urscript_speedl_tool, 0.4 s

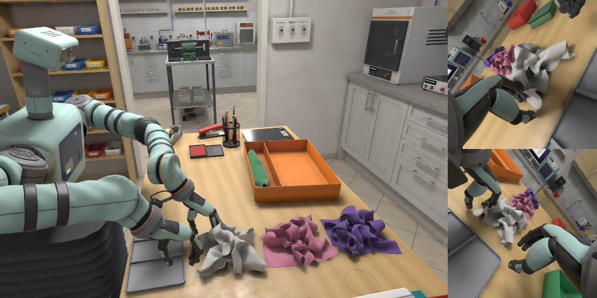R -103 462 461, 0 100 0, 98 0 19, 32, tips 13 17 105, 18 62 106, 3 61 105. L -69 521 615, -3 100 1, -99 -4 14, 28, tips 13 -19 105, 18 -59 105, 3 -60 105. Base. Camera 1448, -1 41 91, 100 3 0

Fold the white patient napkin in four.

speedl(in_tool([0.000, 0.000, 0.000, 0.00, 0.00, 0.00]), a=5) # right
rq_move(154) # right
set_thumb([0.000, 0.000, 0.000]) # right
set_index([0.000, 0.000, 0.000]) # right
set_middle([0.000, 0.000, 0.000]) # right
speedl(in_tool([0.014, -0.001, 0.001, 0.03, 0.01, 0.16]), a=5) # left
rq_move(167) # left
set_thumb([0.000, 0.000, 0.000]) # left
set_index([0.000, 0.000, 0.000]) # left
set_middle([0.000, 0.000, 0.000]) # left
set_base([0.000, 0.000, 0.000])
